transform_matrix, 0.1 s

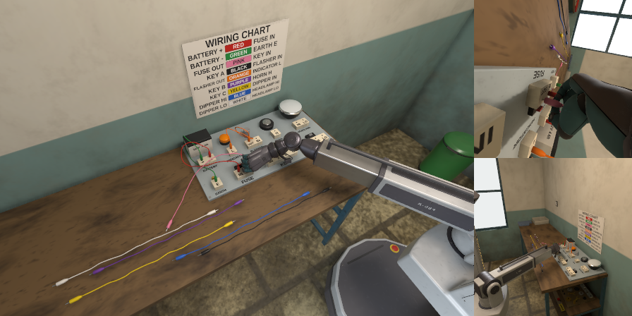R 667 560 59, 70 47 -53, -56 83 -1, 0, tips 14 45 102, 20 51 102, 7 32 69, -7 28 65, -16 31 57. Base. Camera 80 807 841, 61 -23 -76, -39 -92 -3
matrix: -0.436 -0.560 0.704 0.667 -0.302 0.828 0.472 0.560 -0.848 -0.007 -0.531 0.059; gripper: 0.000; thumb: 0.014 0.045 0.102; index: 0.020 0.051 0.102; middle: 0.007 0.032 0.069; ring: -0.007 0.028 0.065; little: -0.016 0.031 0.057
base: 0.000 0.000 0.000

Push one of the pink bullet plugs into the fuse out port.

matrix: -0.432 -0.562 0.705 0.665 -0.302 0.827 0.475 0.558 -0.850 -0.007 -0.527 0.052; thumb: 0.021 0.067 0.083; index: 0.025 0.030 0.081; middle: 0.007 0.032 0.071; ring: -0.008 0.028 0.063; little: -0.016 0.031 0.058
